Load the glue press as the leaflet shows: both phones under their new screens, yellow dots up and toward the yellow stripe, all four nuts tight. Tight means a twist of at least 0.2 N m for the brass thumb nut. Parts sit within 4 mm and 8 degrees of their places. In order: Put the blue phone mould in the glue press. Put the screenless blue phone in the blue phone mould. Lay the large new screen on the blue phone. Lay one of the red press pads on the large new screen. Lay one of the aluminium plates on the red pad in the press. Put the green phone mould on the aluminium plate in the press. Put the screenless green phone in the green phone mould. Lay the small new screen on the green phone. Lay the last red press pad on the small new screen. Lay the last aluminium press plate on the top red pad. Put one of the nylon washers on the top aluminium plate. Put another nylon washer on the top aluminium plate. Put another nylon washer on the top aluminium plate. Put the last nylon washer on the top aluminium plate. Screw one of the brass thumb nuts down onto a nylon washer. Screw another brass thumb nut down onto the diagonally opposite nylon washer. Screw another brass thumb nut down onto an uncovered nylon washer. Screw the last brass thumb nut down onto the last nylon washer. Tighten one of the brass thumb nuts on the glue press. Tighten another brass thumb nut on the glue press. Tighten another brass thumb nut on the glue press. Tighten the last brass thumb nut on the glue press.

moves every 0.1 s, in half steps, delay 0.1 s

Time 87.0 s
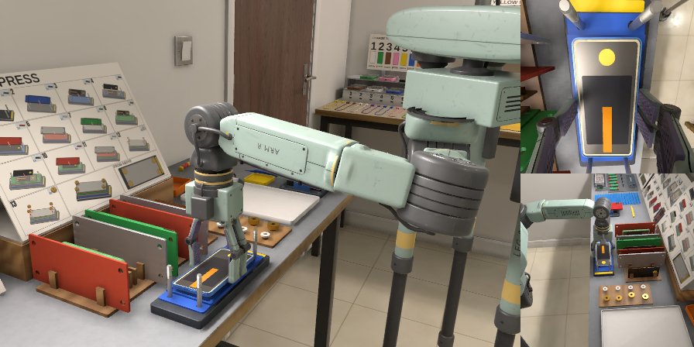C518 R483603442502600497589496454073e558551397

R501504496503500503500
R501502496
R501502498500500500500
R501502498
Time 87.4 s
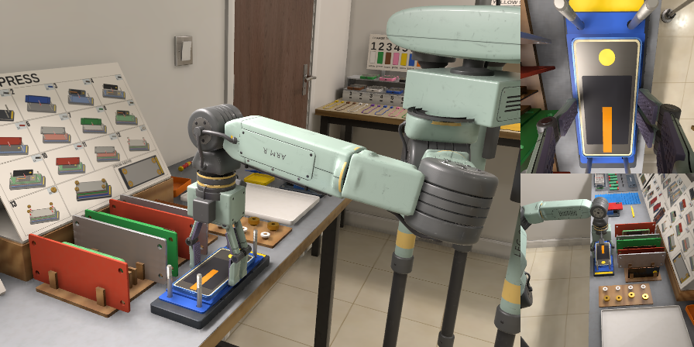C518 R483603442500600500589500454073e561553396

hold
hold
R500500500
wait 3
R500500500500500500514
R500500500500500500509
hold
hold
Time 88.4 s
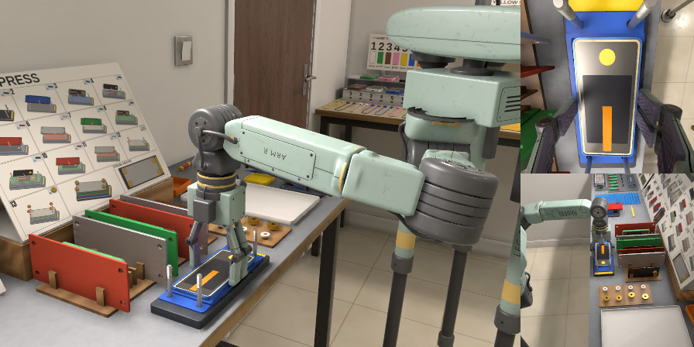C518 R484603442500600500589500454078e561553396

R500496500
R500486500
R501476498
R501472498
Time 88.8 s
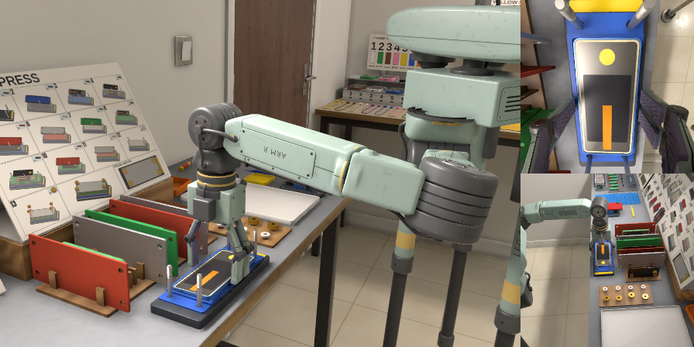C518 R484602442500600500589500454083e561552396

R500476500
R500486500
hold
hold
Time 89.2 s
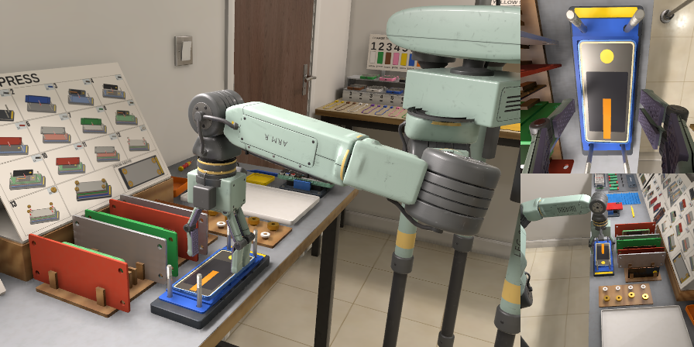C518 R484597441500600500589500454083e561550396

R499508502
R499516502
R497524501
R497526501
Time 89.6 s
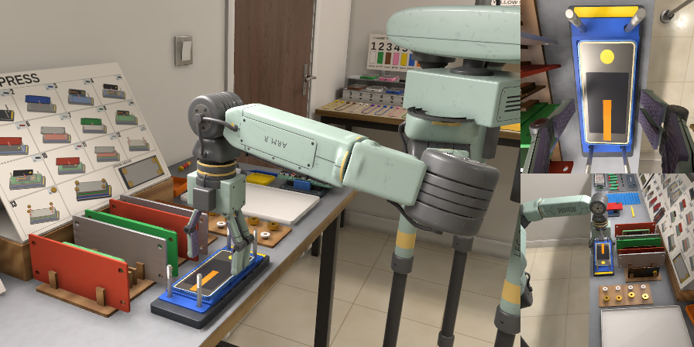C518 R484598442500600500589500454083e561551396

R497522501
R497514501
R497506501
R495500503
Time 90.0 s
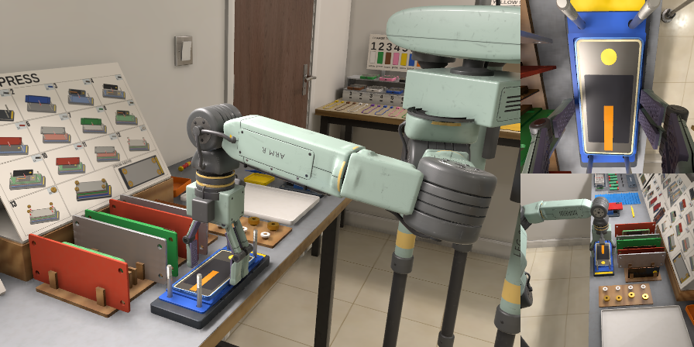C518 R483603442500600500589500454083e560553396

R495500503
R495500503
hold
hold
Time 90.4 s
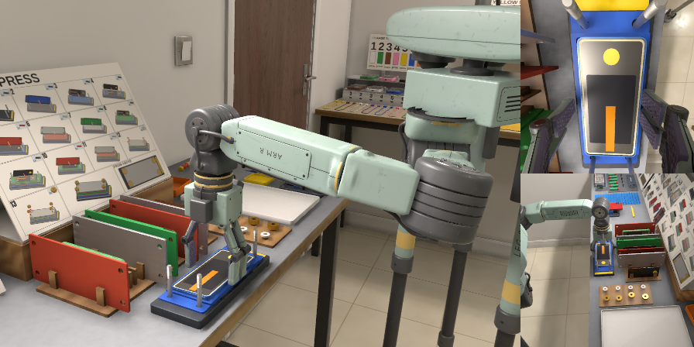C518 R482604442500600500589500454083e559553396

R503500499
R508496496
R508486496
R505476497
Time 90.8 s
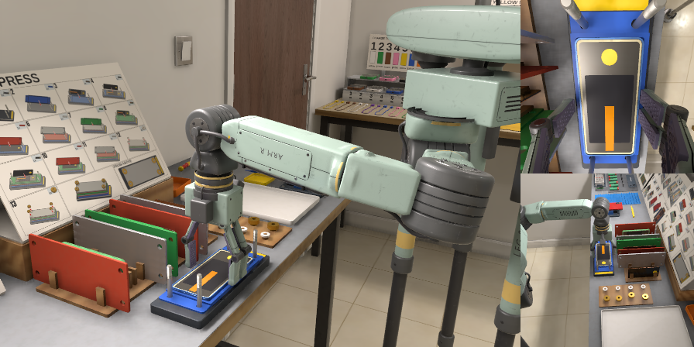C518 R482604442500600500589500454083e560553396

R503472499
R503474499
R501482498
hold
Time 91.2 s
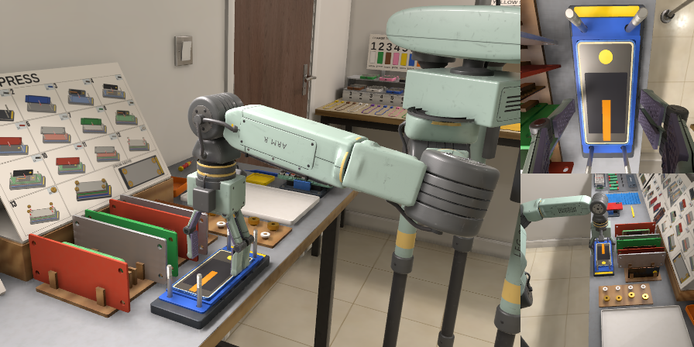C518 R483598442500600500589500454083e561550396

hold
hold
R499478502500498500460
R497454503500494500460
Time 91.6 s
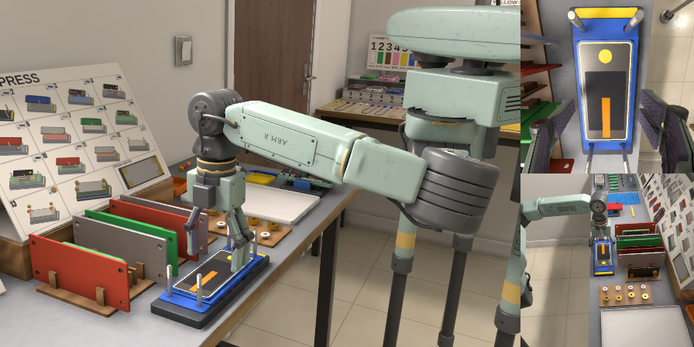C518 R483597441500600500589500454083e561550396

R484430509500476500460
R468428519500452500460
R444442534500426500460
R430468544500410500460
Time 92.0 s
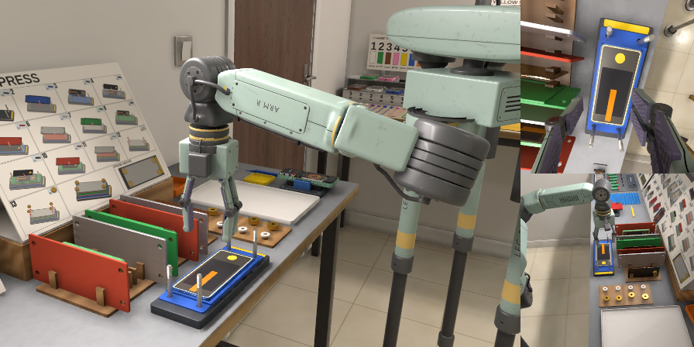C518 R479583444500600500597500477058e557542400

R422488550500402500464
R421496552500400500500
R421498552499402502500
R422500550499404502500
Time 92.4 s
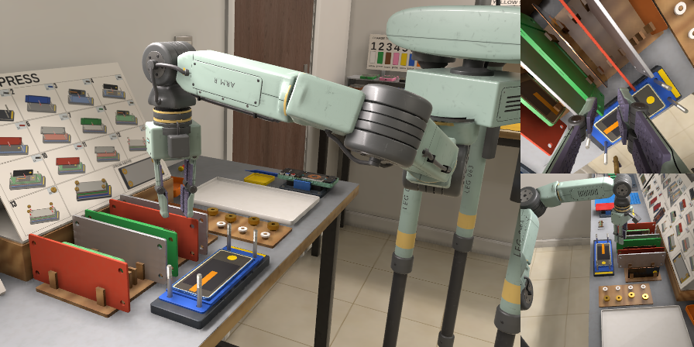C518 R463580455501600500589499546022e542533410

R425506546499414502500
R436516540499430502500e445510545
R459524526499458502500e459534520
R479528512499480502500
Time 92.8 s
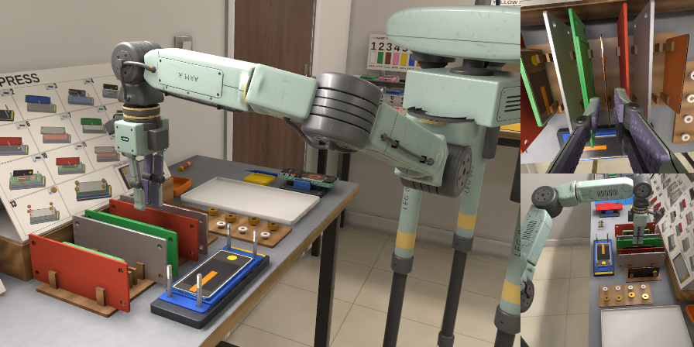C518 R448582464501600500550500587018e529531422

R492520504
hold
R500502500
hold
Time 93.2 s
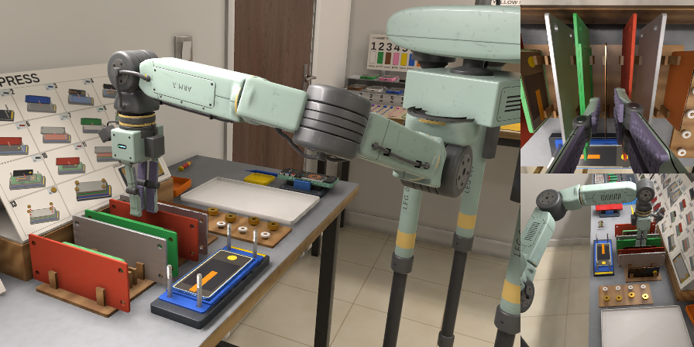C518 R447585465500600500545500589018e526535423

hold
hold
R500506500
R501516498
R501528498
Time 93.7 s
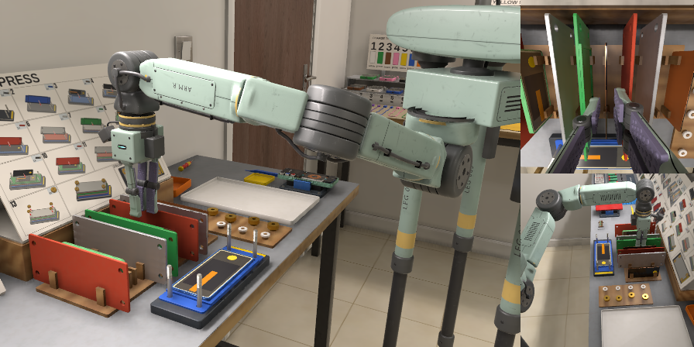C518 R447586465500600500546500589018e526535423

R499534497
R498530499
R500522500
R500512500
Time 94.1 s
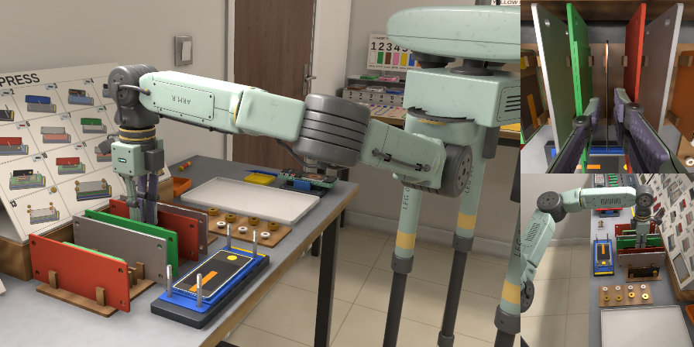C518 R446592465500600500546500589018e526538422

hold
R500500500502500501500
R500500500502500501482
hold
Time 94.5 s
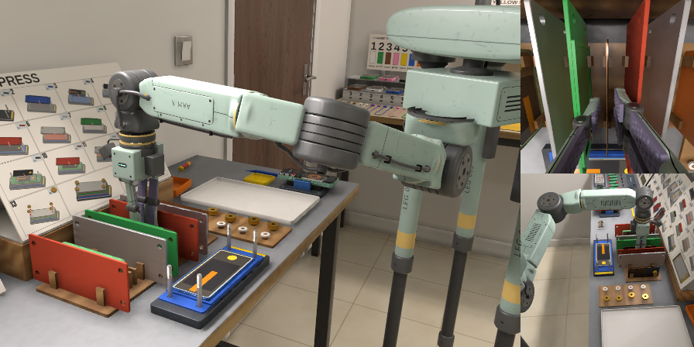C518 R446593465500600500546500589018e526539421

hold
hold
hold
hold
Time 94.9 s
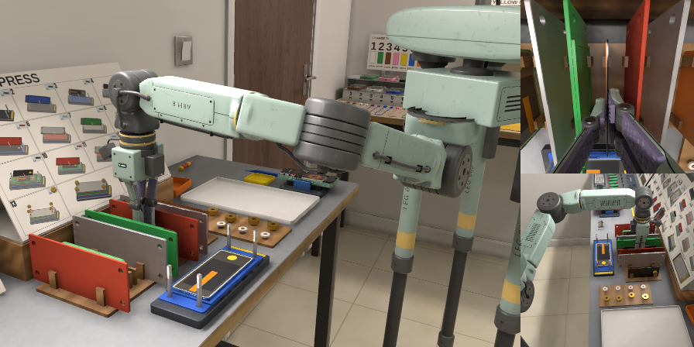C518 R446593465500600501546500589002e526539421

hold
hold
hold
hold
R500490500
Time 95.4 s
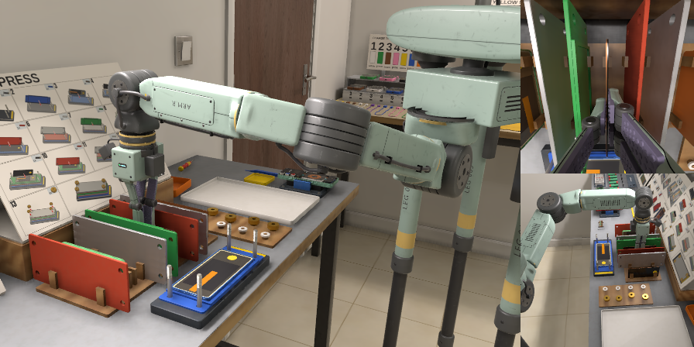C518 R446593465500600501546500589001e526539421

R500478500
R500464500
R503454499
R510448495503500505500
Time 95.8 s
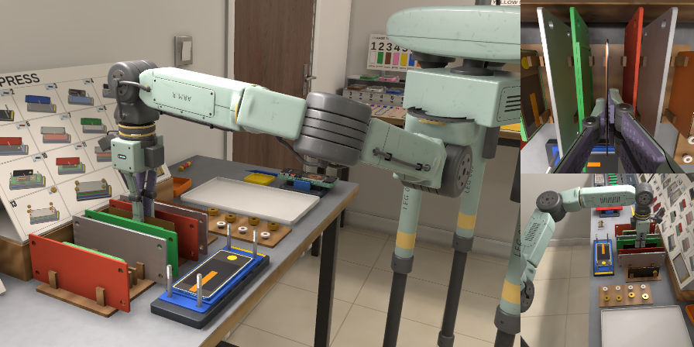C518 R447588465500600501546500589001e526537422

R521444488506500513500
R544436477513500525500e577496435
R564430467520500534500e607522409
R570438462526496536500e619536409
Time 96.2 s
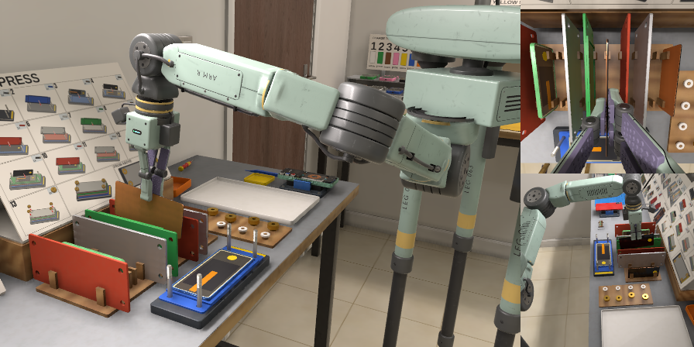C518 R453575461486599507546501589001e535533415

R565450463532490530500e617546423
R557470469540482520500e607548439
R548488472545476511500e596552452
R542498474549474506500e587568460
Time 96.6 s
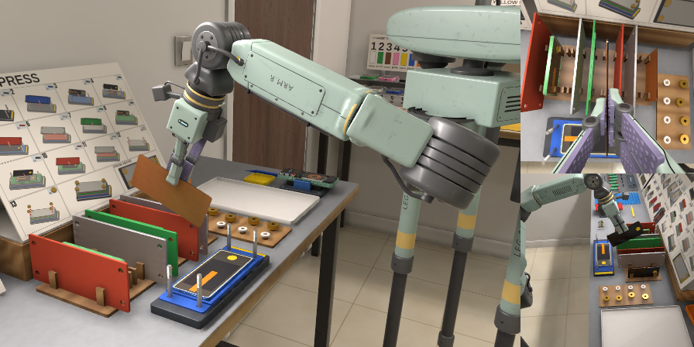C518 R466566454465590527538487592001e559542399

R542502476551474507500e585578467
R542506476551472507500e589588473
R540512475549472506500
R538522475549472504500
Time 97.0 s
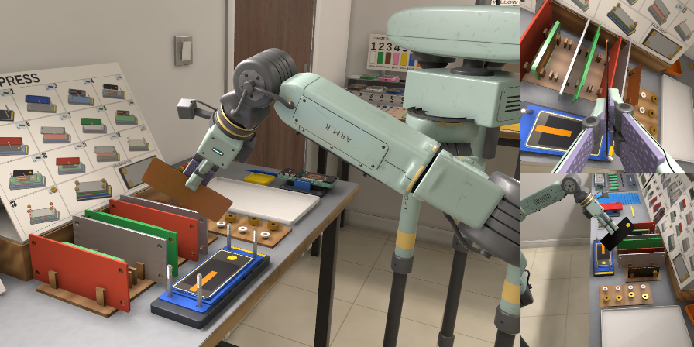C518 R474567449455576546523460589001e578557392

R538526475549474506500
R537528477549474506500
R540530476549472506500
R544532470549472506500
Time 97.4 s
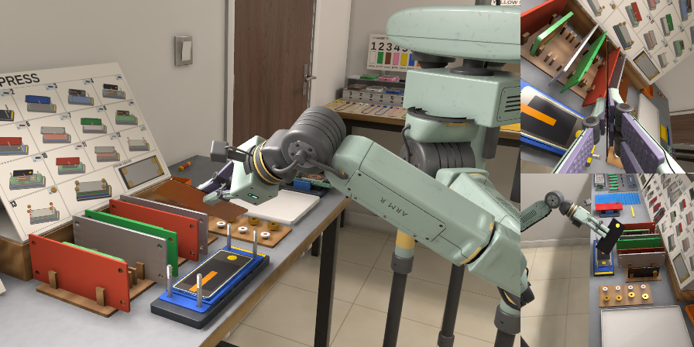C518 R482572444441555559509432572001e597579392

R547536467549472506500
R549538468549474506500
R546538469547474505500
R541540474547474505500
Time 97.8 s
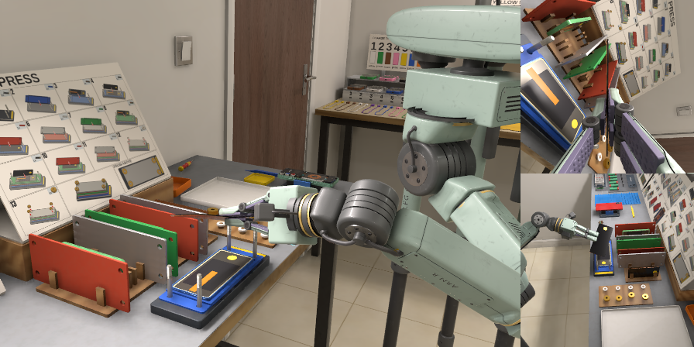C518 R492579438427530561500411545001e616603403

R528540480542478506500
R513542487537480504500
R502540494533482503500
R501532498525484502500
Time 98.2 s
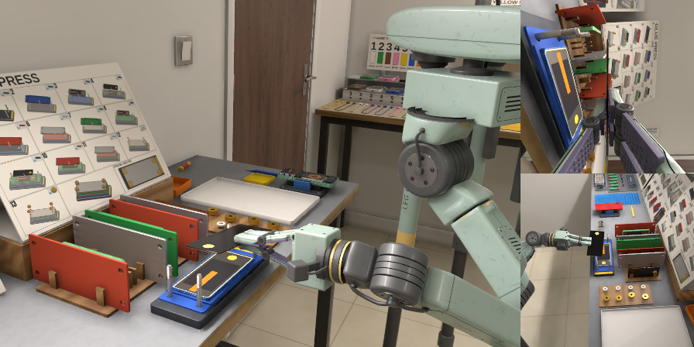C518 R498588433415506552499401511001e627623423

R500522500518490502500
R499512497509494499500
R498504499503498499500
R500500500500500500500
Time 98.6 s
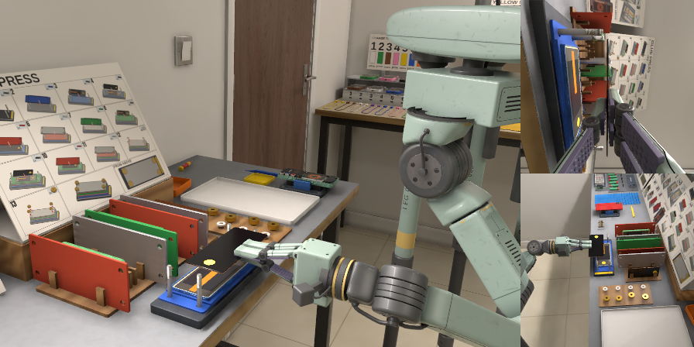C518 R498592433411500546500400500001e630630432

hold
hold
R500514500
R500532500
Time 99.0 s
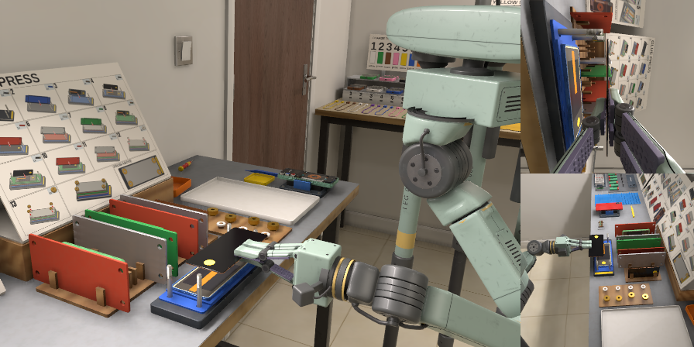C518 R498593433411500546500400500001e630630432

R500552500
R500560500e500526538
R502546501e499520529
R500528500
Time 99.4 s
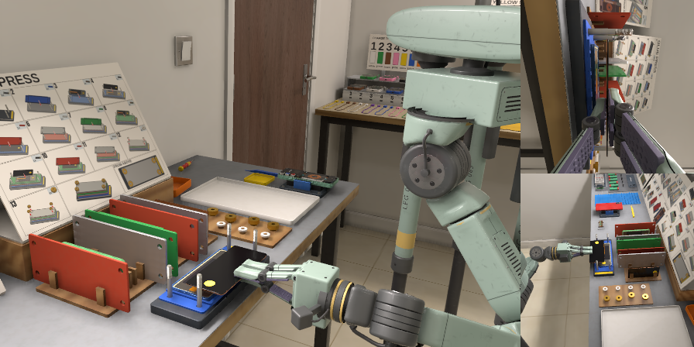C518 R498602433411499546501400499001e630634439

R500512500
hold
hold
hold
R500500500500500500514
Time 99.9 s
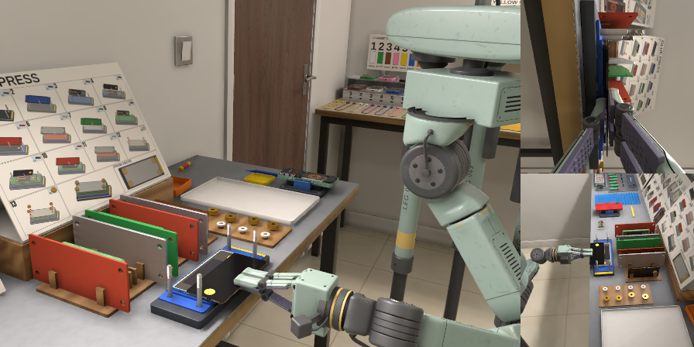C518 R498606433411500546500400500001e630636440

R500500500500500500503
R505500497
R513500494
R520496490497500495540
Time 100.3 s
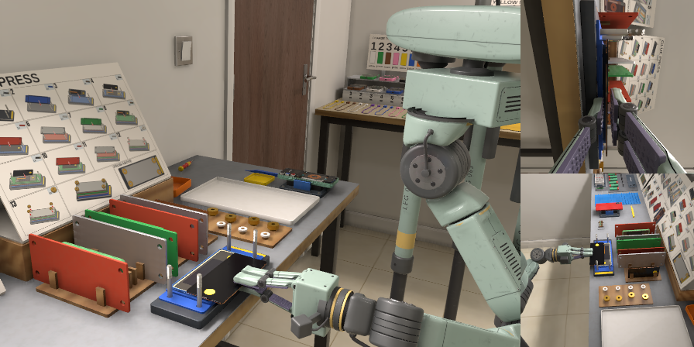C518 R498606433411500546500400500008e630636441

R525490487494500487540
R523482489489500477540
R513474494482500465540
R503468499477500454540
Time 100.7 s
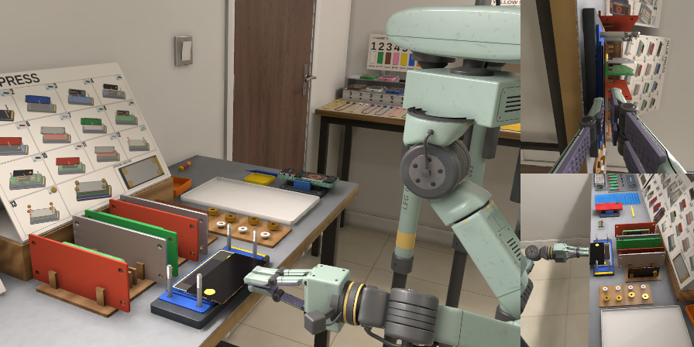C518 R503604431412510546491400504008e635629436

R495468503474500451540e499348379
R487472506474500453540
R480476510476500454540
R477480513474500451540
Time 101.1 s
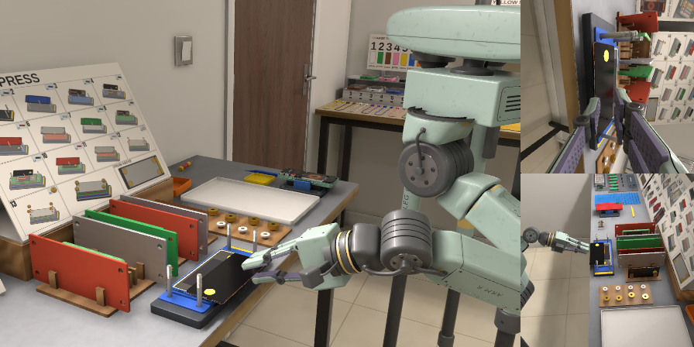C518 R502597431421546541459411521022e635598411

R475480511476500454540
R475482511476500454540
R477486511474500451537
R478496514474500451500
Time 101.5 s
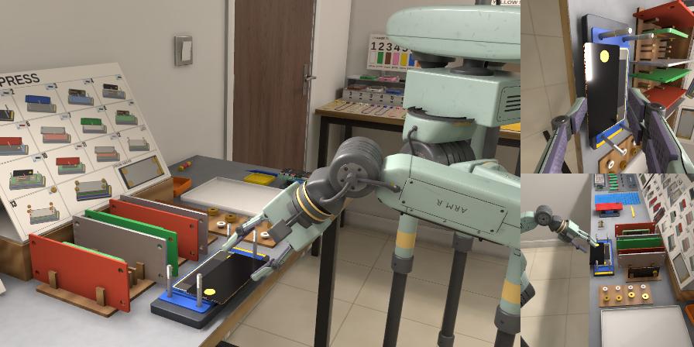C518 R497593433444577530431436536058e618564396

R479506512476500454500
R480512510476500454500
R480512508474500451500e365440513
R482510509477500456500e375470515
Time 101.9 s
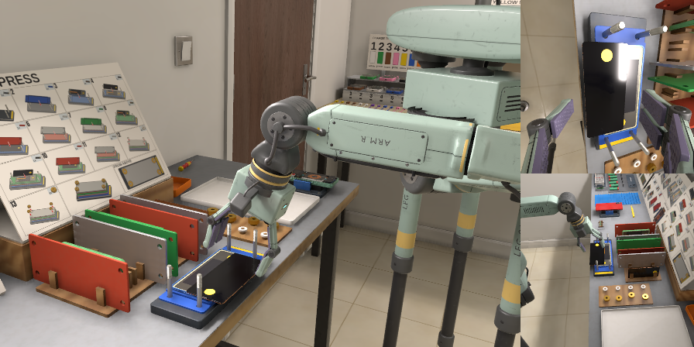C518 R493594436475596514415471544086e592539395

R487508508481500468500e405492512
R492506504489500482500e442502508
R497502501496500492500
hold
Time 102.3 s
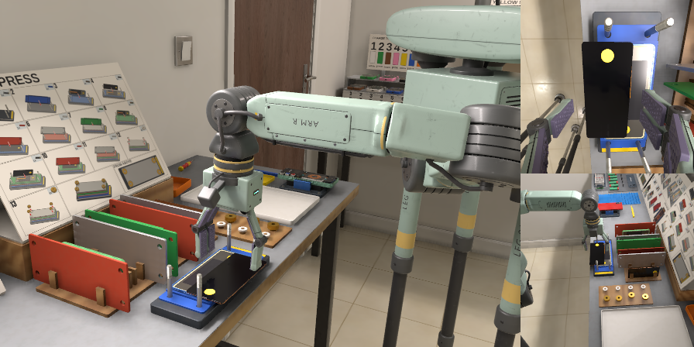C518 R489595437499600501411498546086e572536398

hold
hold
R500510500
R498518499500502500500
R498526499
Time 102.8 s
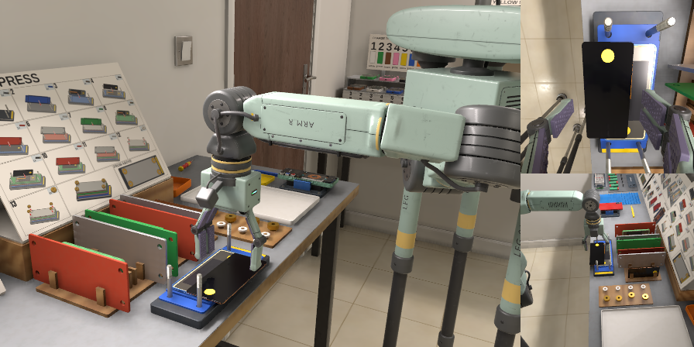C518 R490596437500600500411500546086e571536397

R497528501
R500524500
R502514501500502500500
R500506500
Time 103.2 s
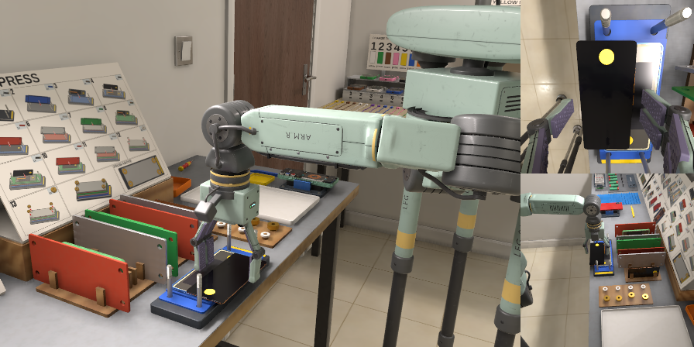C518 R489602437500600500412500547086e570538397

hold
hold
R500500500500500500472
hold
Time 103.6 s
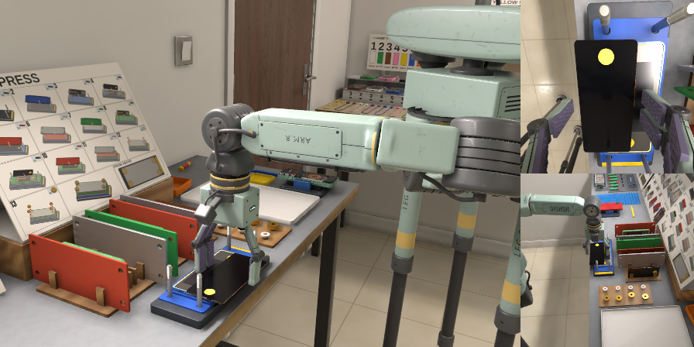C518 R489602437500600500412500548086e570539397

hold
hold
hold
hold
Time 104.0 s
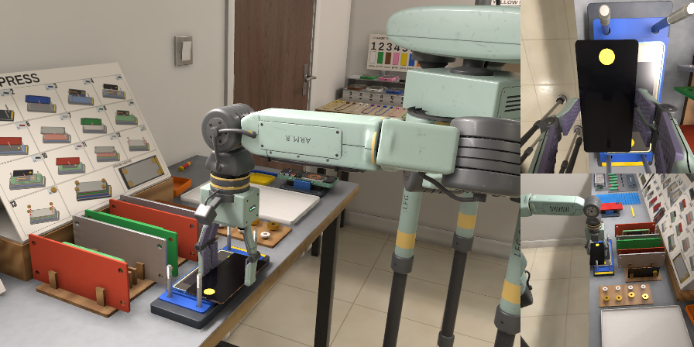C518 R489602437500600500412500548070e570539397

hold
hold
hold
hold
R500478500
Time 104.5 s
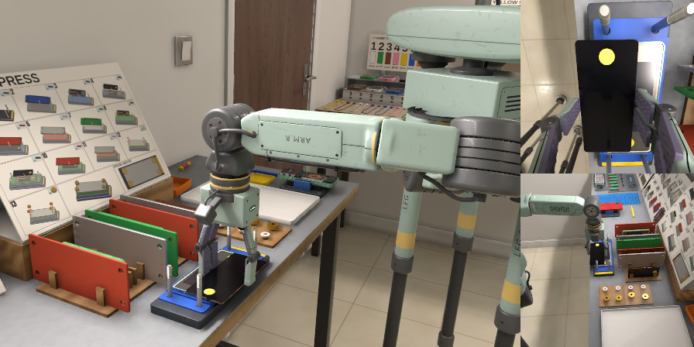C518 R489602437500600500412500548069e570539397

R500454500
R500428500500510500500
R500418500500528500500
R499430502500558500500e492496504
